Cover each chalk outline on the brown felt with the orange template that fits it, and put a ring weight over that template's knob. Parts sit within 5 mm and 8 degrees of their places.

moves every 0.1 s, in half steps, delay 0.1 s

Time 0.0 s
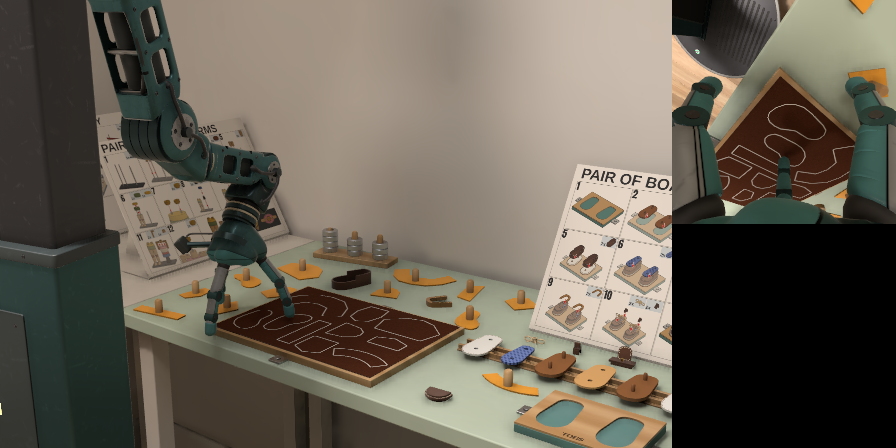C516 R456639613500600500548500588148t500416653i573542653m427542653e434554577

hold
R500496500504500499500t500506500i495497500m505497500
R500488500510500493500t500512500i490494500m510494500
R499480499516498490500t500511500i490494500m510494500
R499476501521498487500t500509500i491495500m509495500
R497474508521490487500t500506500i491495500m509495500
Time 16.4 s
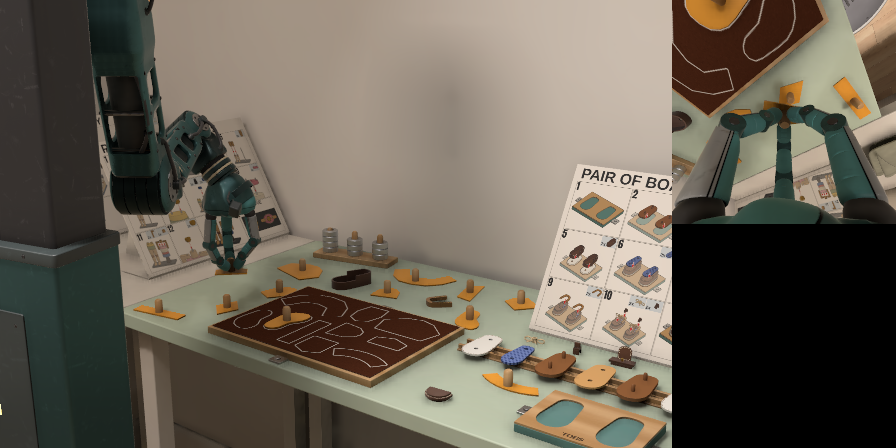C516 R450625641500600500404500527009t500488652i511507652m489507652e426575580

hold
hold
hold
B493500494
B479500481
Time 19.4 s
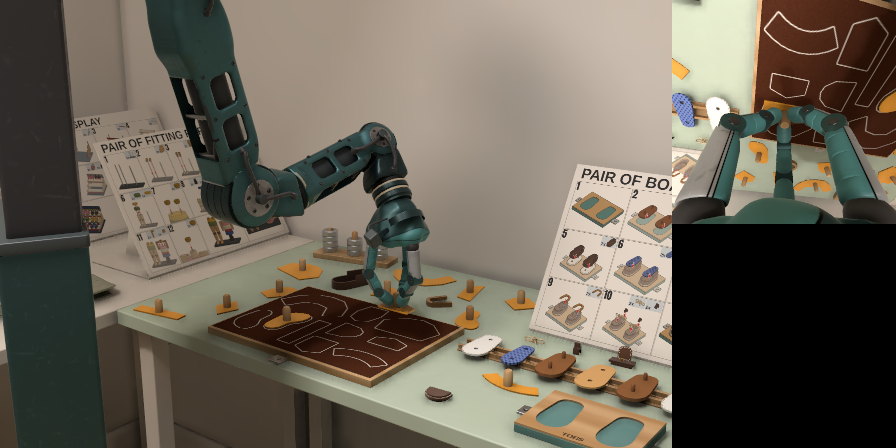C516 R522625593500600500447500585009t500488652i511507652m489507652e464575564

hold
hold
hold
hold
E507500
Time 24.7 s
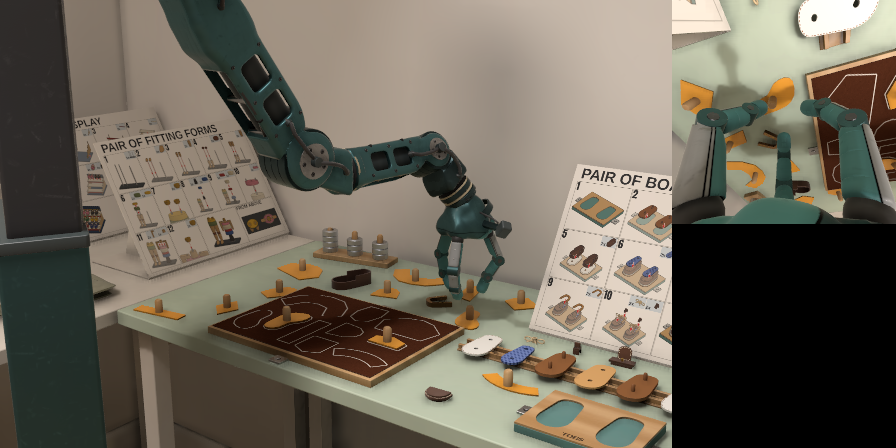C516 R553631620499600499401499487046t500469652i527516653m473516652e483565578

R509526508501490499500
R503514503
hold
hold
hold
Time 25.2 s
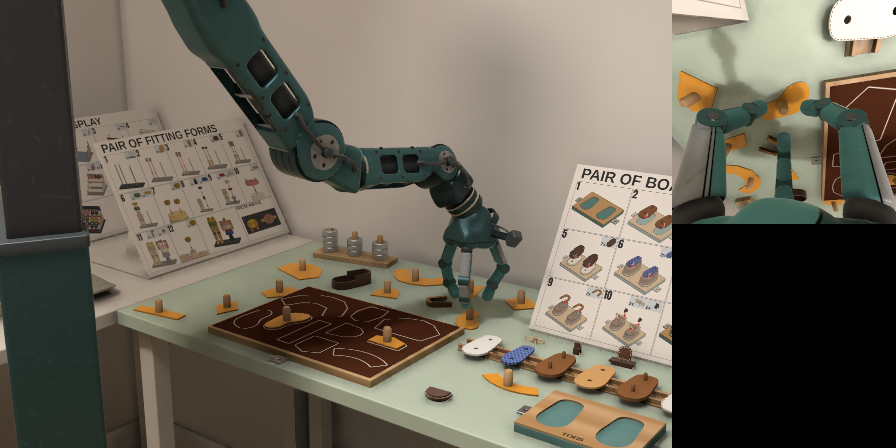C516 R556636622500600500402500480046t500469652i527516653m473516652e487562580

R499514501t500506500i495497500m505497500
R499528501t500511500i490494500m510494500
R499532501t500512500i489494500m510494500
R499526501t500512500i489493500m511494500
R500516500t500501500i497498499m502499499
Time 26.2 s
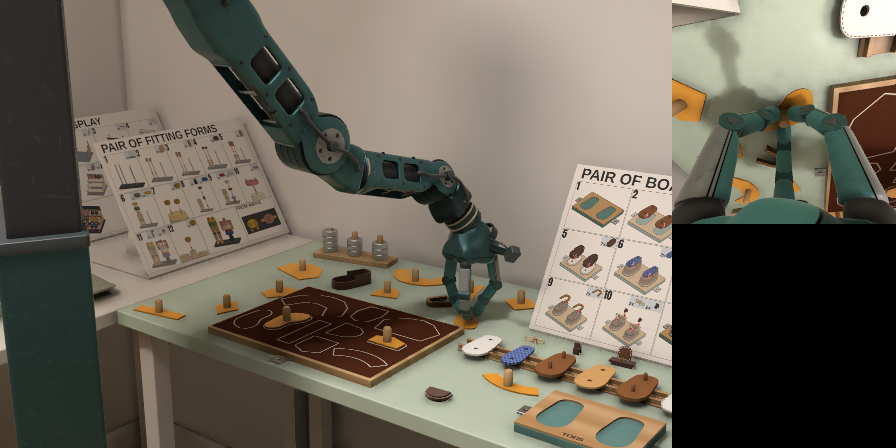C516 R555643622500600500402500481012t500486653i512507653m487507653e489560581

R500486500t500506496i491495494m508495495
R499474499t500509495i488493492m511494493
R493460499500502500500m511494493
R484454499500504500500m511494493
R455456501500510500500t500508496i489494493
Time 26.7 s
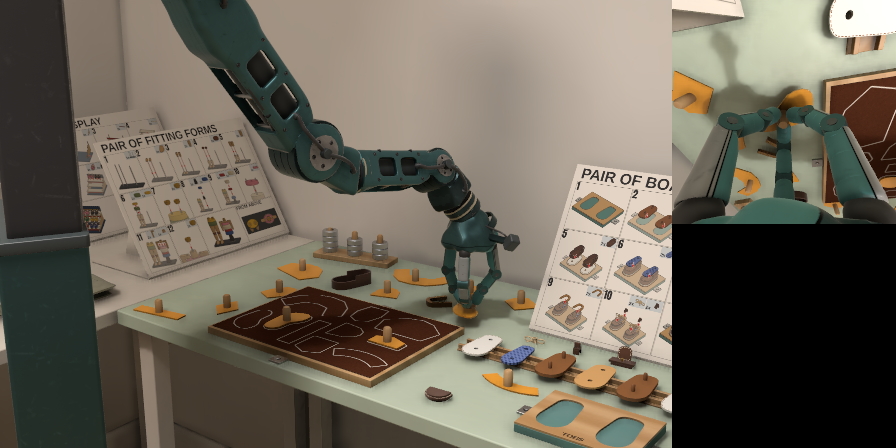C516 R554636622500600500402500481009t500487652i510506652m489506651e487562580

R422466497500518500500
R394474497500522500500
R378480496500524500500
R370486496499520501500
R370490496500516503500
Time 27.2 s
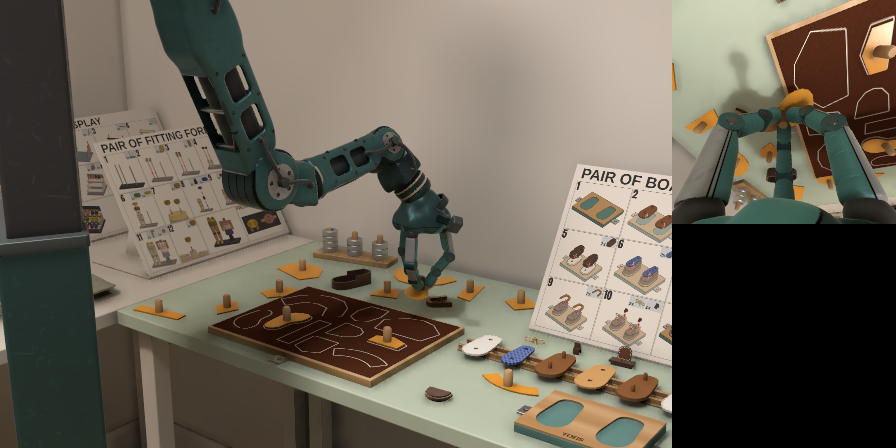C516 R531628621501600500400501498009t500487652i510506651m489506651e470572573

R370494499500510503500
R368498498499508501500
R368500498
R370502496
R370506496
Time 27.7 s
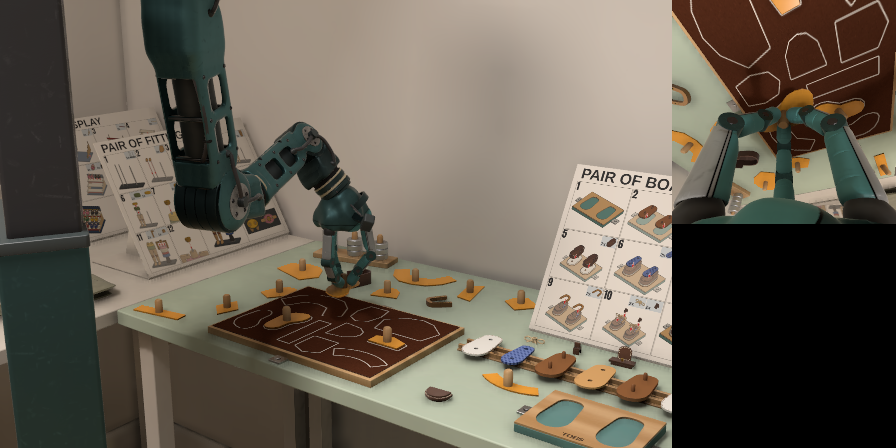C516 R497627620501600500400501505009t500487652i510506651m489506651e454577562

R371510498500498503500
R380514497
R392520499
R417526500500498500500
R439532499500496500500
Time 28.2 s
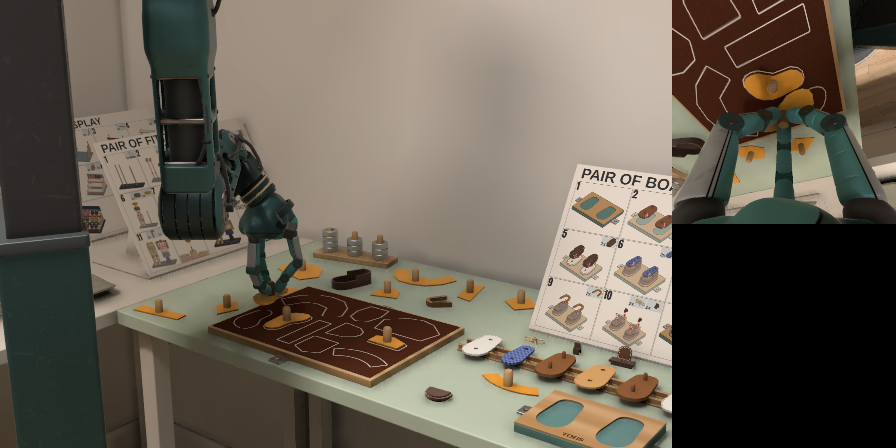C516 R467630619501600500400501504009t500487652i510506651m489506651e448577554

R467540499
R489542500
R500532500500500503500
R500516500
hold
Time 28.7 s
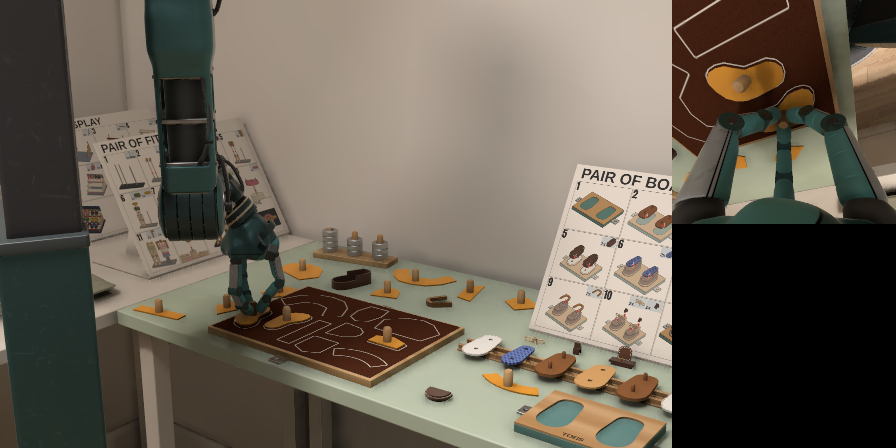C516 R461639619500600500400500503009t500487652i510506651m489506651e448578554

hold
R500500500
hold
Rt500507497i492495495m508495496
Rt500502499i497498499m503498499
R500502500t500499500i501500500m499500500
Rt500499500m499501500
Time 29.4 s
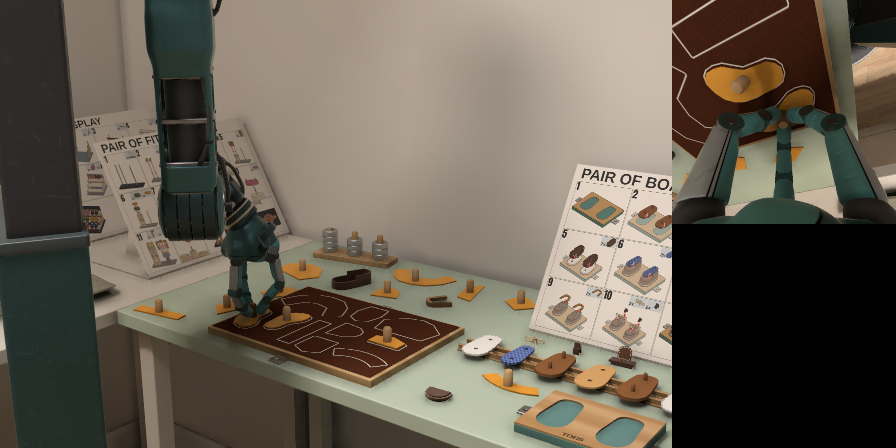C516 R461639619500600500400500503010t500486652i511506652m488507652e448578554

R500498500t500498500i501501500m499501500
R500494500t500498500i502501500m498501500
R500490500t500494500i506504500m495503500
R500482500t500489500i511506500m489506500
R499474501500498500500t500486501i513507501m488507501
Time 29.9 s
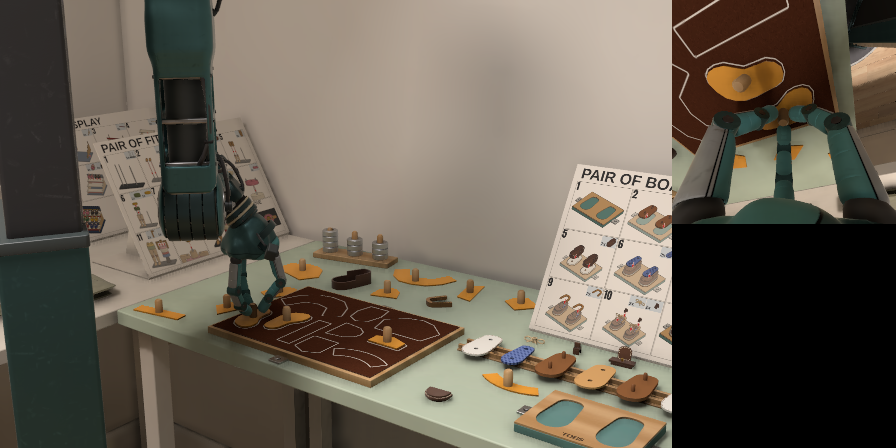C516 R461638619500600500400500503020t500481652i515509652m484509651e448578554

R487466504500488500500
R472462512500472500500
R448466519500450500500t500498500m497502500
R425472528500430500500
R407482535500418500500i501501500
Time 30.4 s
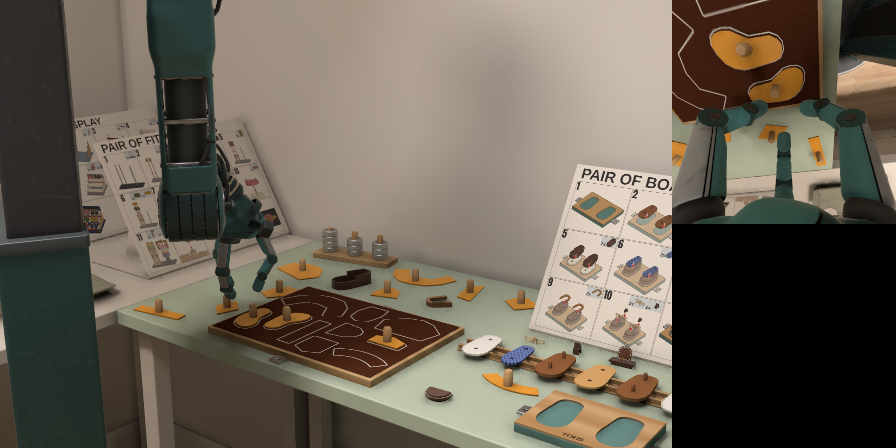C516 R453629622500600500403500476045t500469653i526515653m473515652e448578553

R396492541500414500500
R390504544499414501500
R393510544500416503500
R407518538500426503500
R424526529501438501500
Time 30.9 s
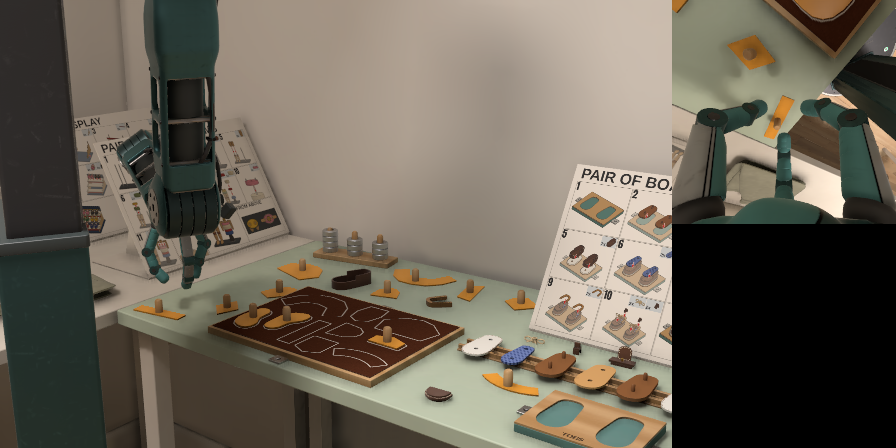C516 R426629633501600500446500416046t500469653i527516653m473516652e445577558

R448532519501458501500
R470532510501478501500
R489524506500492503500
R497514503
hold
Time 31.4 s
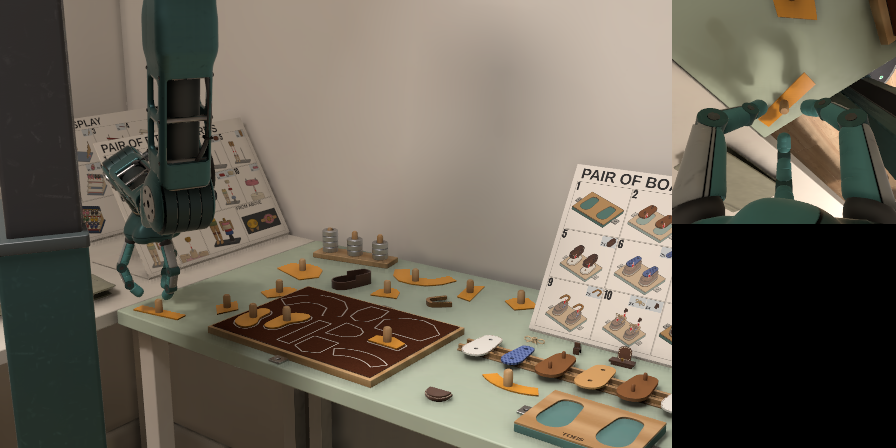C516 R416636636500600500470500404046t500469653i527516653m473516652e442577561

hold
hold
R500514500t500506500i495497500m504497500
R499526501t500512500i490494500m509495500
R499530501t500513500i489494500m510494500
R499526501t500513500i489493500m510494500
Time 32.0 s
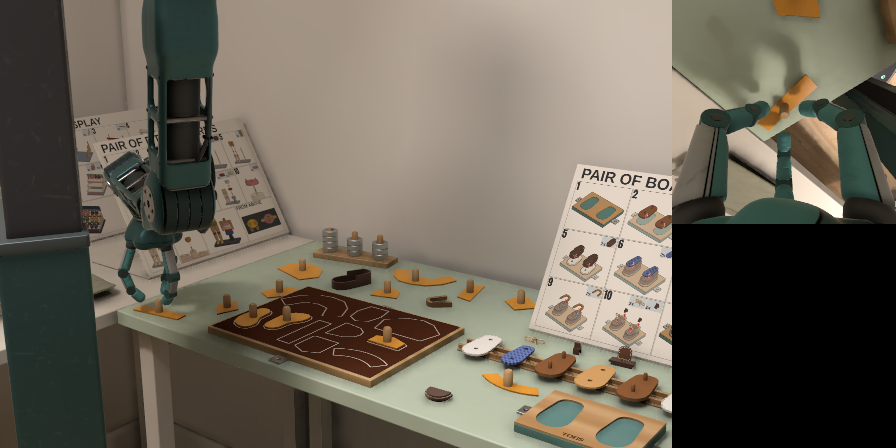C516 R416639636500600500470500405037t500474653i523514653m476514652e442577562

R499518499t500506500i495497500m510494500
Rt500505500i495497500m504498500
Ri496498500m505497500
R501500499t500505498i494496497m504498498
Rt500508496i490494494m508495495
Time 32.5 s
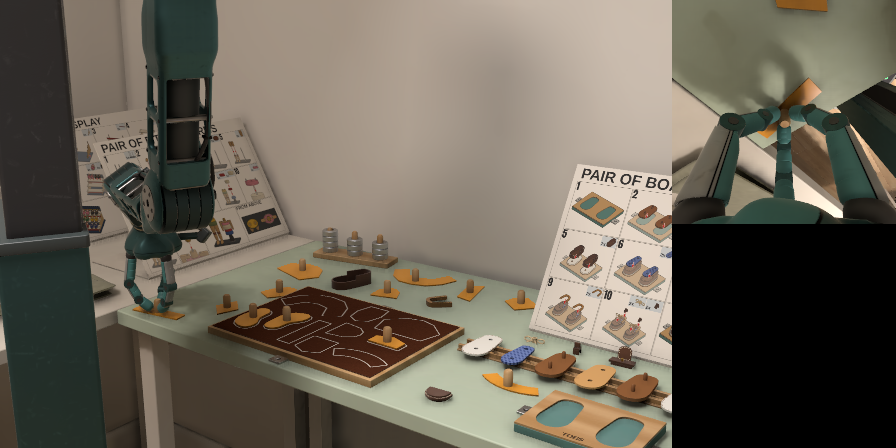C516 R416643636500600500470500405013t500486653i513508653m487508653e442577562

R501496501
R500486500t500506497i493496496m506496496
R500474500t500507497i492495496m508496496
R503460497500502500500i491495495
R511452494500506500500t500508496i490494494m509495495
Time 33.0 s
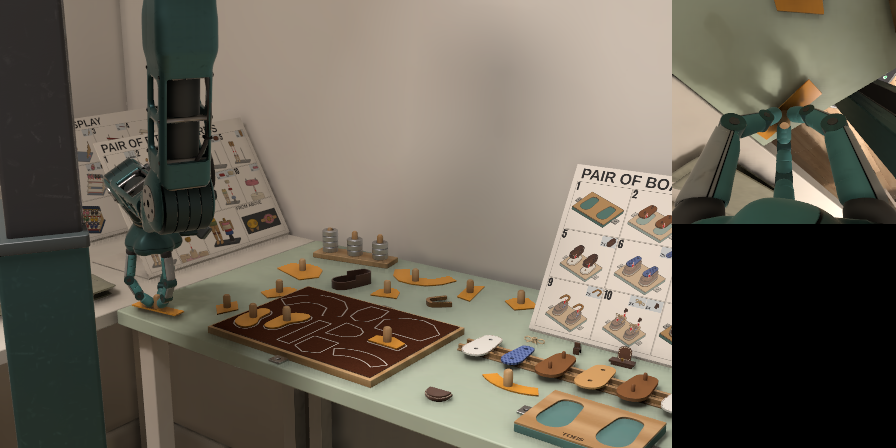C516 R416640636500600500470500405010t500488652i512507652m488507652e442577562

R537454483500522500500
R565462468500542500500
R591472455500560500500t500509496i489494494m510494495
R605480449499568499500t500510495i488493493m511493493
R612486445499574499500
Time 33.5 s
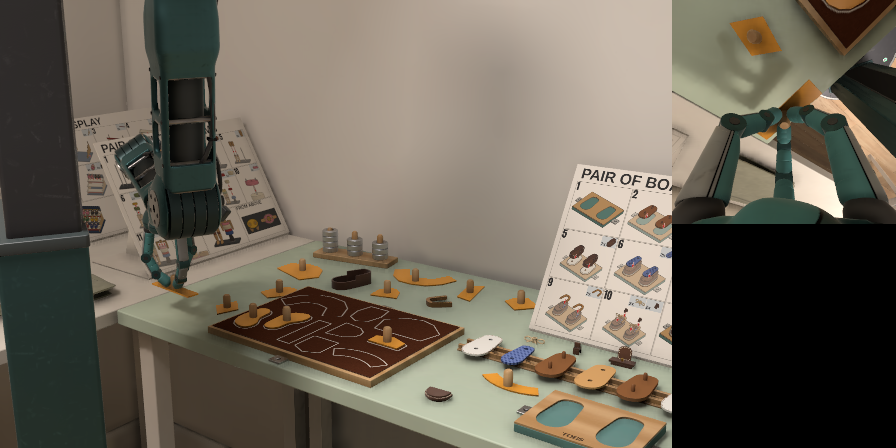C516 R428629630499600501445500416009t500488652i511507652m488507651e446577555

R612490445499576499500
R612494445499580499500
R612500445499582499500
R612506445499584499500
R610508448500586497500
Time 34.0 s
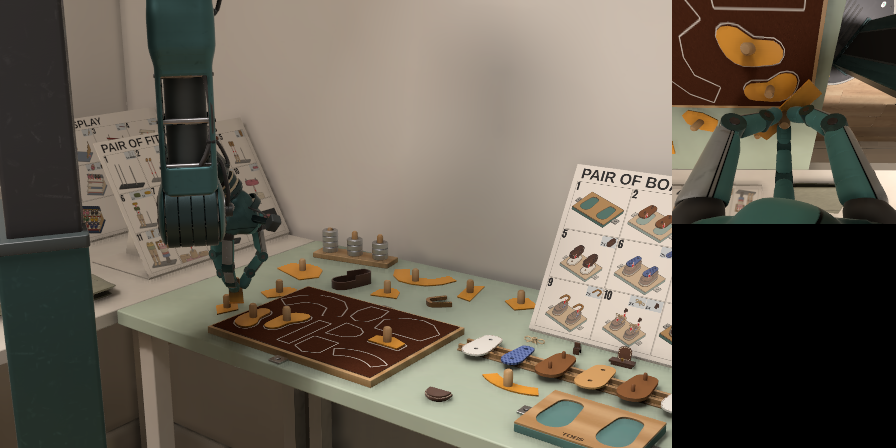C516 R457627616499600500404499471009t500488652i511507652m488507651e449577546

R597512452499582499500
R583518461499572499500
R566526469499556499500
R546534478497540497500
R524540490499522499500
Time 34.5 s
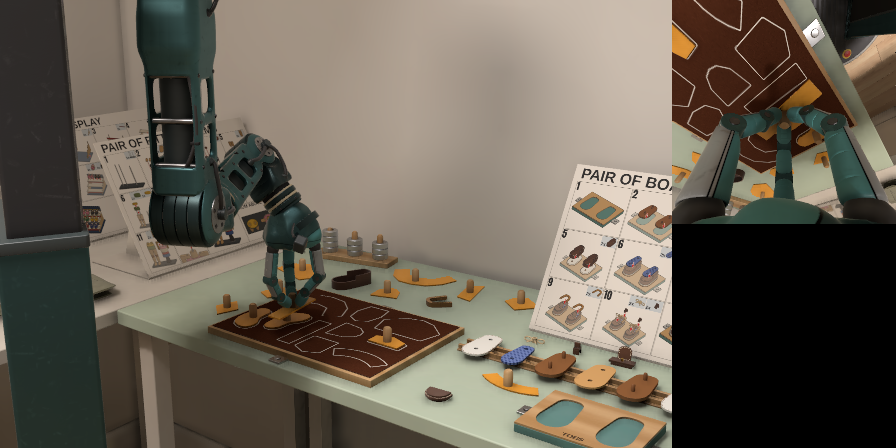C516 R481631605499600501407499536009t500488652i511507652m488507651e447578547

R508540497
R501528499
R500514500
R500506500
hold
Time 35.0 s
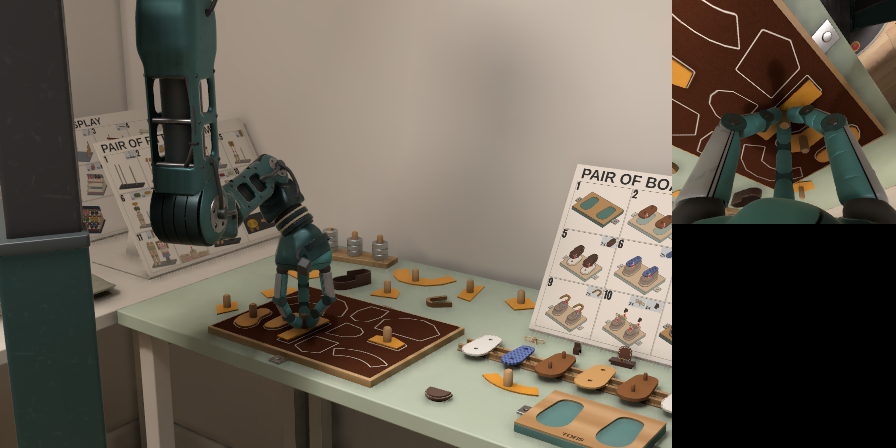C516 R484639603499600500411499545009t500488652i511507652m488507651e448578549

hold
hold
Rt500505498i494496497m506497498
R500502500t500499500i499500500m501500500
Ri501500500m499500500
R500498500t500499500i501501500m499501500
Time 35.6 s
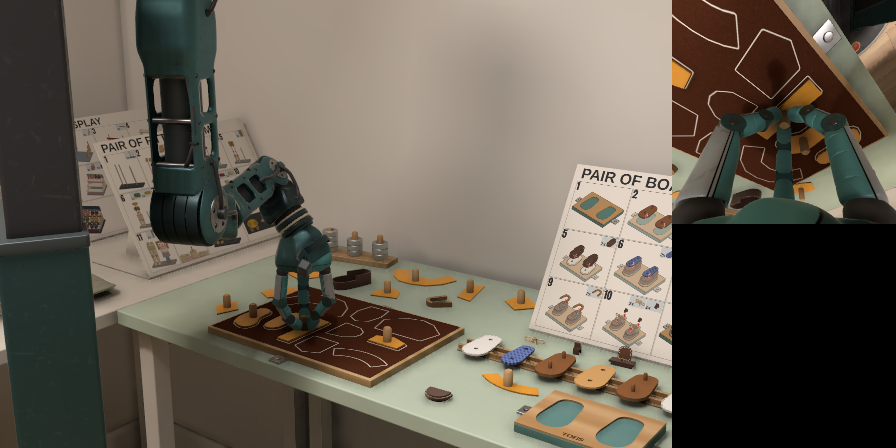C516 R484639603500600500411500545011t500487652i512507652m488507652e448578548

R500494500t500498499i502501499m498501499
R500490500t500497499i502501499m498501499
R500482500t500490500i507504500m492504500
R501470501t500486501i512507501m487507501
R514446505501502499500t500486501i512507501m488507501
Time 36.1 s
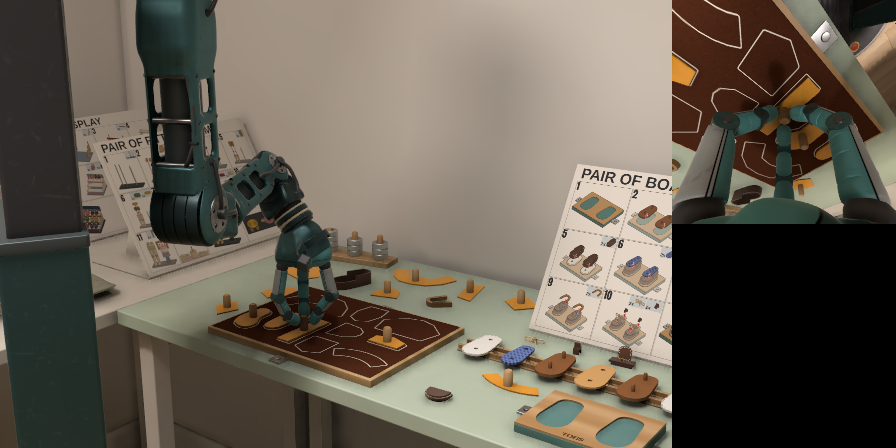C516 R484636603500600500411500545023t500480652i517510652m483510651e448578548

R534426514m493504501
R561418523501502499500
R585420533501504496500m499501500
R600428538501502496500
R605434538501500496500
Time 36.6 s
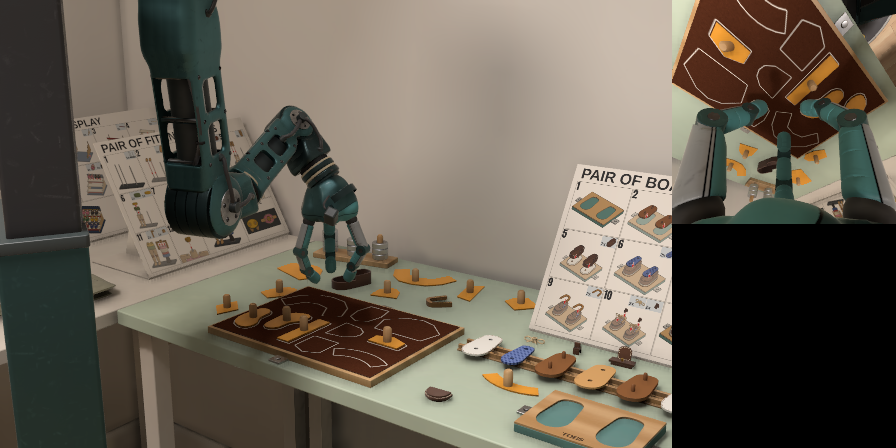C516 R498617609502600502412501547045t500469653i527516653m473515652e452577557

R609440539503500497500
R609444539504500496500
R611448541503498494500
R609450542503496494500
R614452544
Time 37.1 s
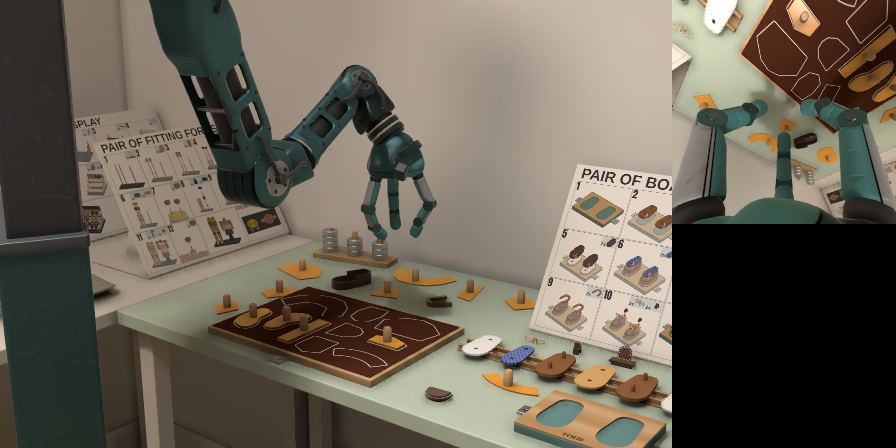C516 R527603619504600504411502546046t500469653i527516653m473516652e468571576

R614454544503496494500
R614456544503494494500
R612458542503492494500
R614458541503490494500
R611460541503488494500
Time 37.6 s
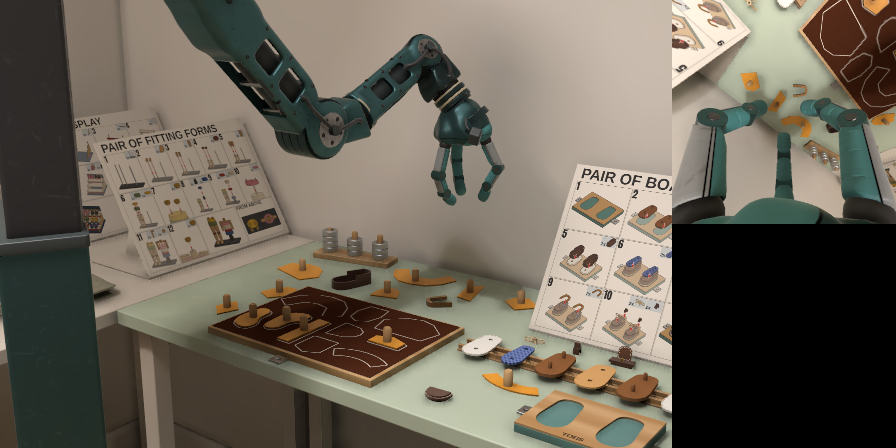C516 R556591631507600506409504541046t500469653i527516653m473516652e489556590

R600466538503488494500
R584472534504490496500
R564480526504492496500
R547484521503494494500
R527492512501496496500
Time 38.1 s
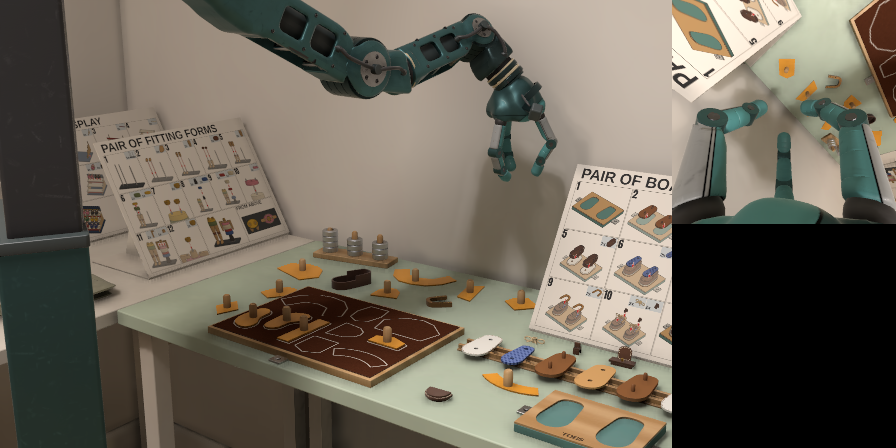C516 R579583639509599509406506533046t500469653i527516653m473516652e505534598

R514496505
hold
hold
hold
R499504501
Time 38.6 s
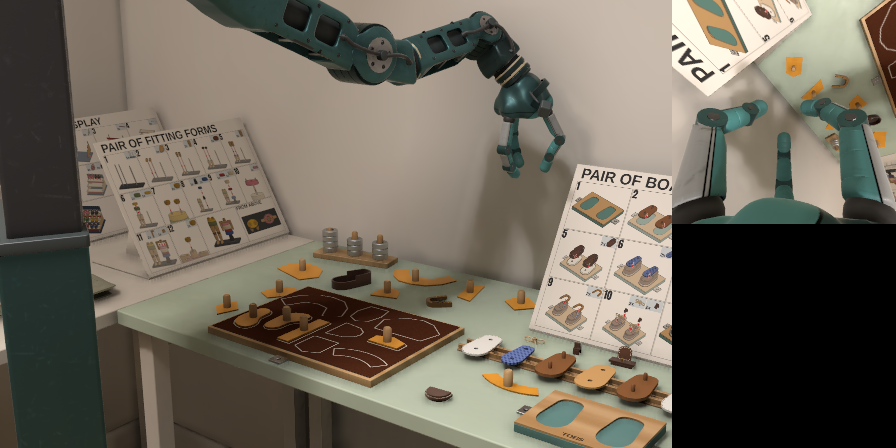C516 R582582640511599509405507532046t500469653i527516653m473516652e508530599

R499510501e500510500
R500520500e500522500
R500532500e500534500
R500542500e500540500
R500550500e500542500
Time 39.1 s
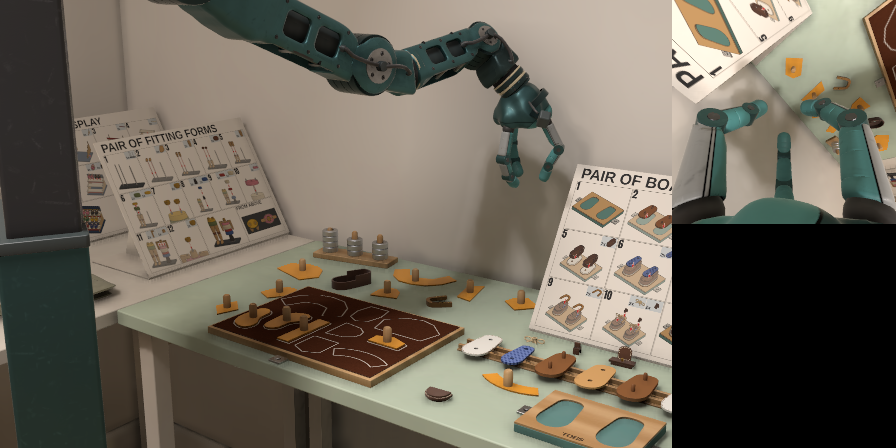C516 R582588641511599509405507532046t500469653i527516653m473516652e508534599

R500552500e500542500
R500546500e500542500
R500542500e500542500
R500540500e500542500
R500542500e500542500
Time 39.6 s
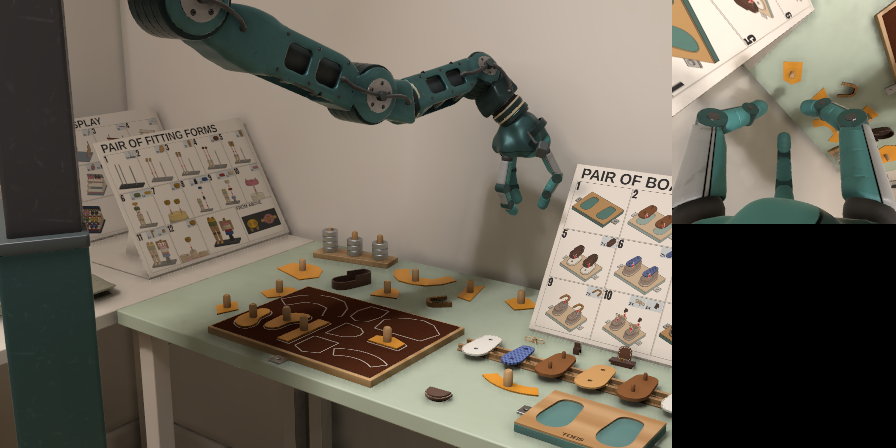C516 R582600641511599509405507532046t500469653i527516653m473516652e508545599

R500542500e500542500
R500542500e500542500
R500540500e500542500
R500538500e500542500
R500540500e500542500
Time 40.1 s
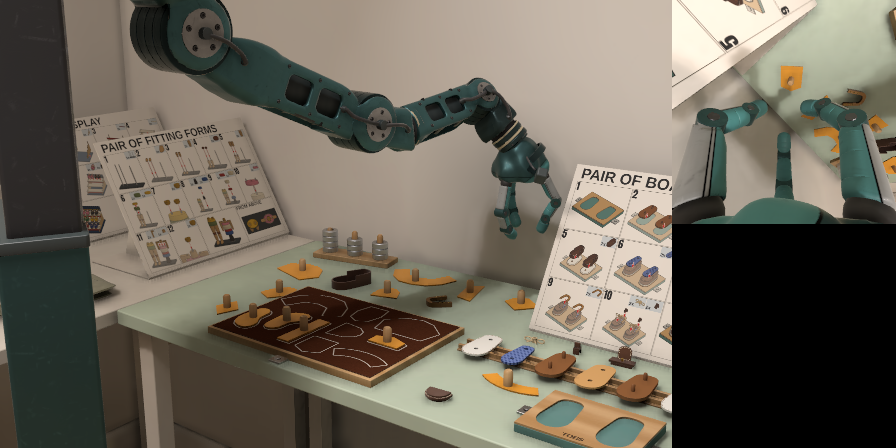C516 R582611641511599509405507532046t500469653i527516653m473516652e508555599

R500542500e500542500
R500544500e500542500
R500542500e500542500
R500540500e500542500
R500542500e500542500
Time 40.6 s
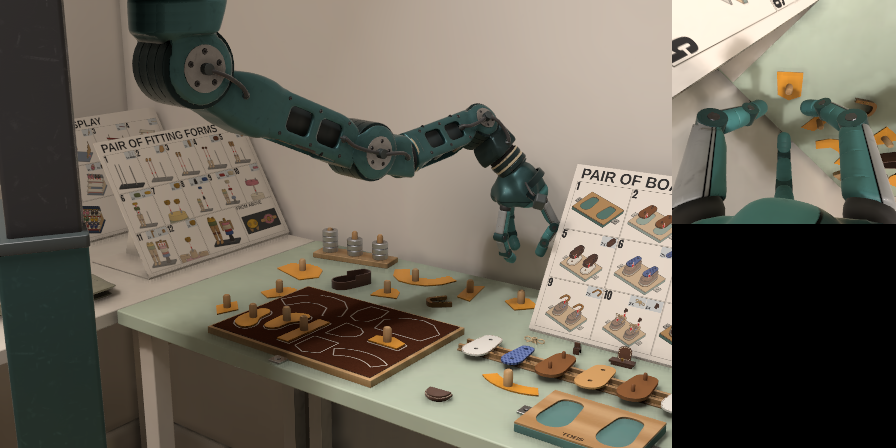C516 R582622641511599509405507532046t500469653i527516653m473516652e508567599

R500542500e500542500
R501540499e500542500
R501538499e500542500
R500532500e500542500
R500522500e500534500
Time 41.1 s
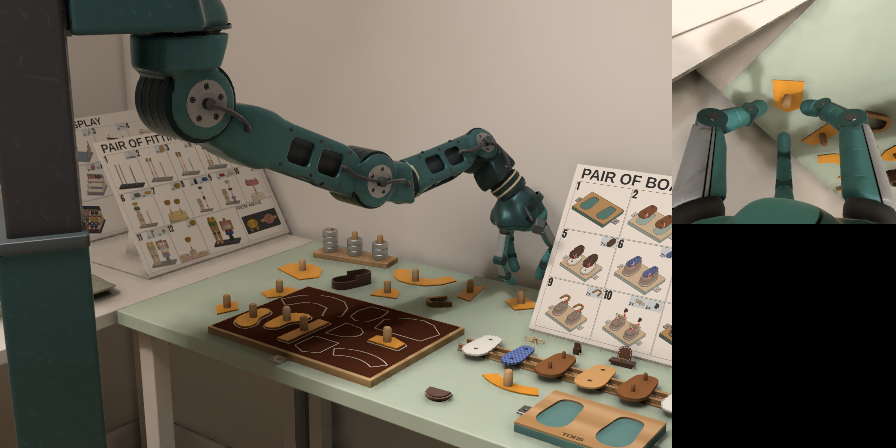C516 R582633641511599509405507532046t500469653i527516653m473516652e508578599

R500510500
hold
hold
R499502499
hold
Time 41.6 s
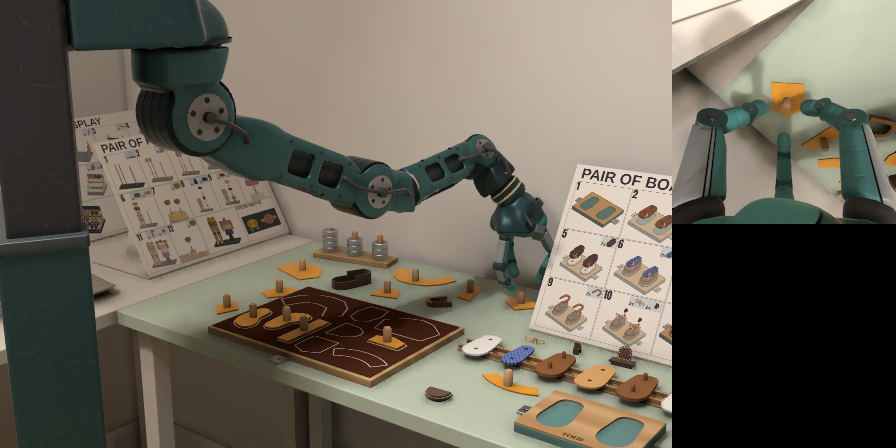C516 R582635641511599509405507532046t500469653i527516653m473516652e508582599

Rt500502500i498499500
R500514500t500507500i494496500m505497500
R500530500t500512500i489494500m510494500
R500536500t500513500i489494500
R500534500t500513500i489493500m510494500
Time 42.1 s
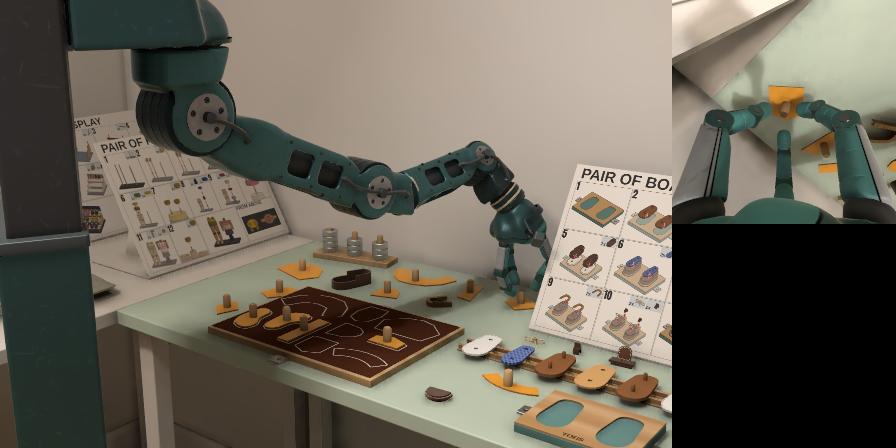C516 R582639640511599509405507532030t500477653i520512653m479512652e508582599

R500524500t500506500i495497500m509495500
R500512500t500504499i495497499m504498500
R500504500i498499499m502499499
Rt500505498i493496497m505497497
R500500500t500509496i488493494m510494494
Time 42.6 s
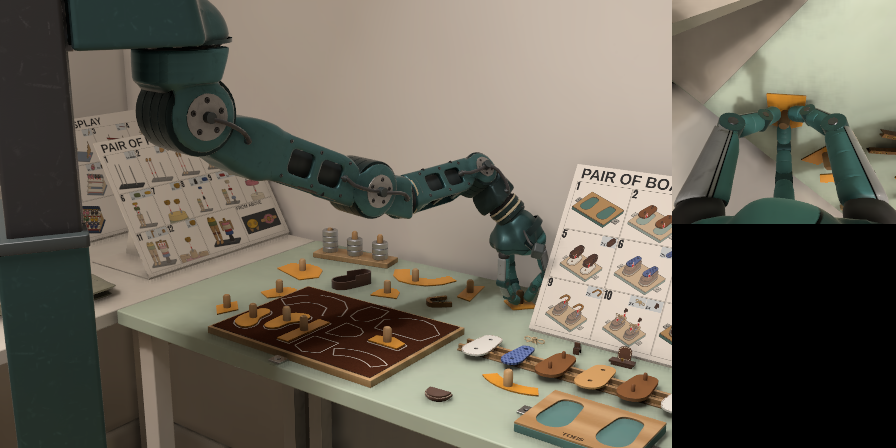C516 R582643640511599509405507532012t500487652i512507653m487508652e508582599

R500498500t500511495i486492492m513492493
R500492500
R500486500
R500478500m512493493
R500470500
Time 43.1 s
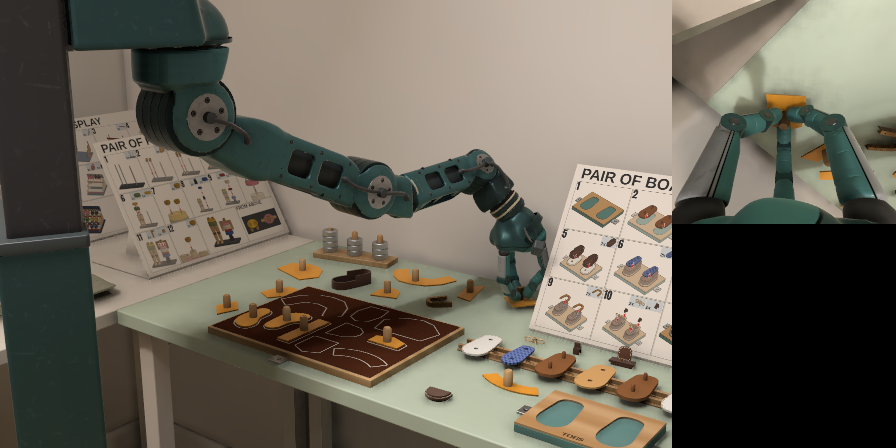C516 R582641640511599509405507532009t500488652i511506652m488507652e508582599

R500474500
R500482500499500501500
R500490500
hold
hold
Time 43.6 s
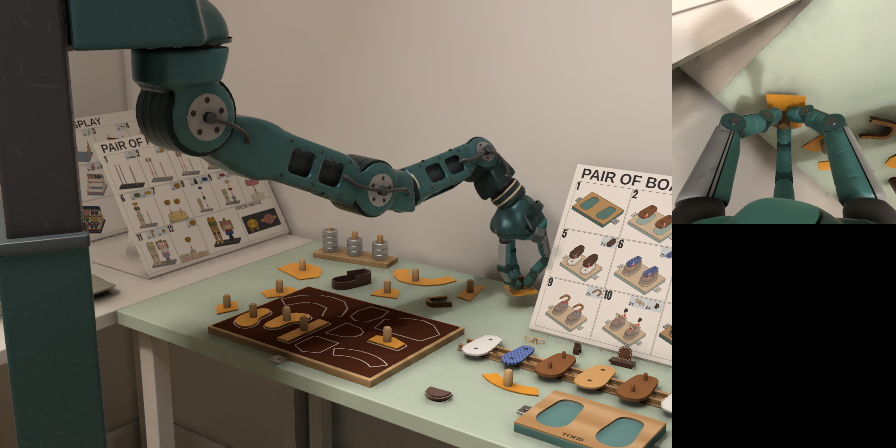C516 R582636641510599509405507532009t500488652i511506652m488507652e508581599

hold
R500496500
R500488500e499492499
R500476500e499480499
R499466499e499468499
R499456499e499460499
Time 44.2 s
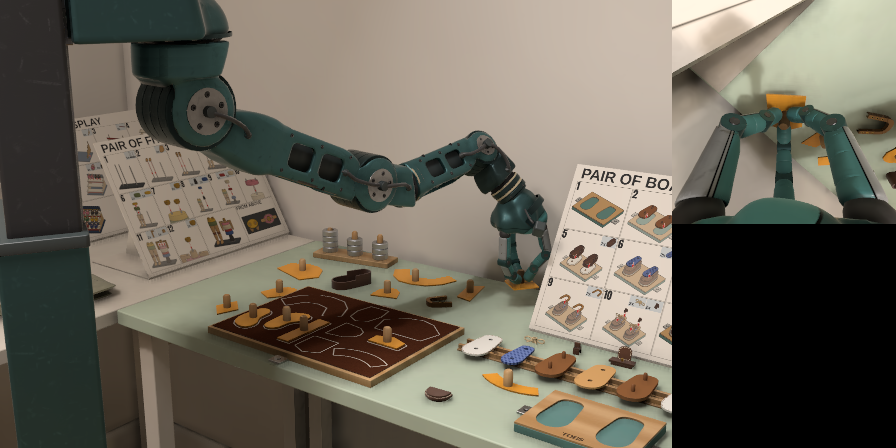C516 R582632641510599509405507532009t500488652i511506652m488507652e508579599

R500448500e500456500
R500452500e500458500
R500458500e500460500
R500460500e500460500
R500460500e500460500
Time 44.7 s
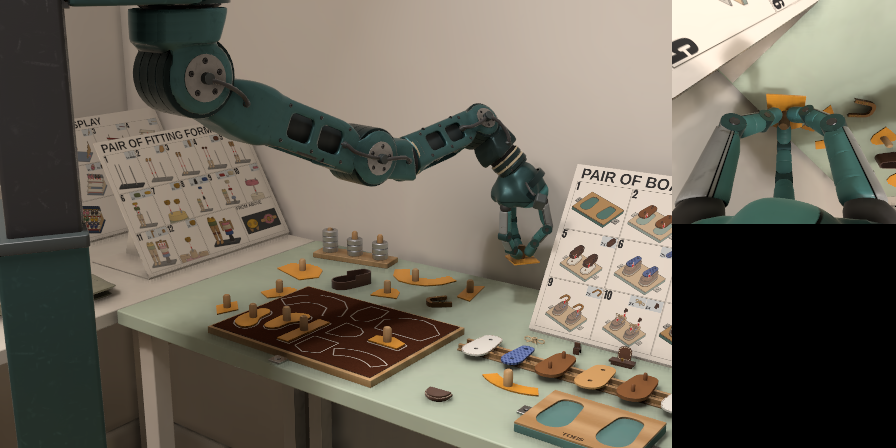C516 R582620641510599509405507532009t500488652i511506652m488507652e508569599

R500458500e500460500
R500460500t500510495i486493492m511493494e499460499
R500462500e500460500
R500464500e500460500
R500462500e499460499
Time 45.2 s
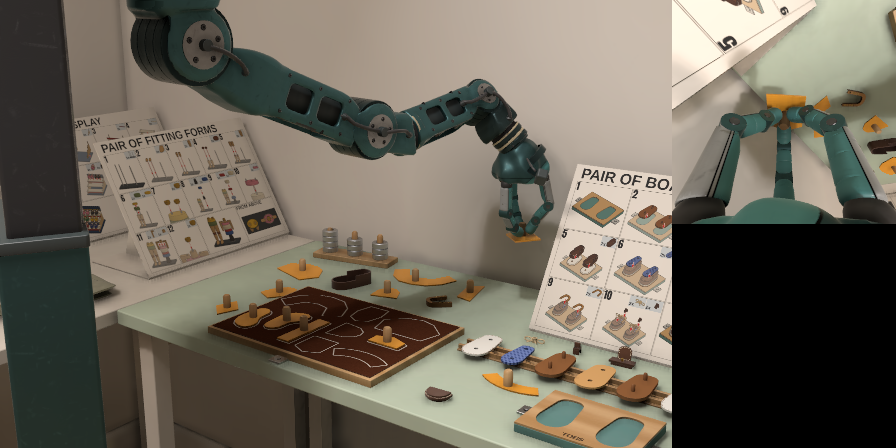C516 R582610641510599509405507532009t500489652i511506652m488507652e508558599

R500458500e499460499
R500460500e499460499
R500460500e500460500
R500460500i486493492e500460500
R500460500i486493492e500462500
